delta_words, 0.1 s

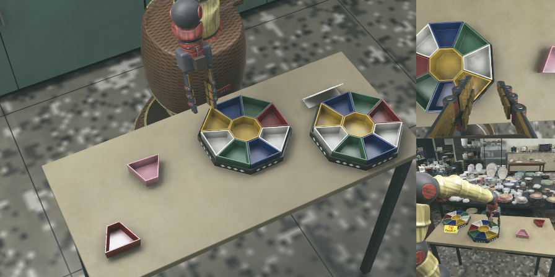R -27 1501 1302, 15 93 -33, -90 -1 -44, 42. Camera 2439, -1 79 62, 100 1 0

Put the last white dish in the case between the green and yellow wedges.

R right 1 up 29 away 47 cw 1 tipleft 4 open 18
